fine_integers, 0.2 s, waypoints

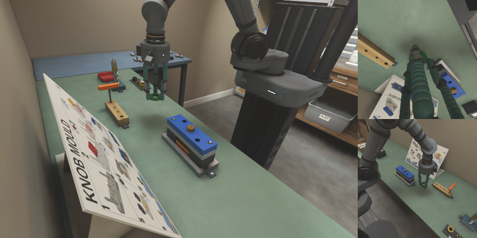R 503 -175 936, 0 0 -100, -100 1 0, 47. Base. Camera 833 408 1266, -52 -66 -55, -81 58 7
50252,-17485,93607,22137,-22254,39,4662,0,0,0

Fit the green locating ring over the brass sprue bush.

50298,-12301,94182,22157,-22263,-51,3786,-1,2,0
